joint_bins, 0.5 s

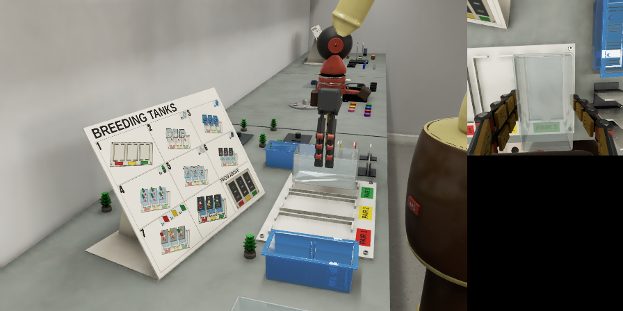R joints 10 3 34 119 0 24 10, 414 -69 99, 0 0 -100, -34 -94 0, 85. Torso joints 277. Base. Camera 685 967 479, -3 -94 -34, -100 3 -1

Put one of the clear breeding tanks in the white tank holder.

128 132 131 126 128 123 129 150 128 128 128 128
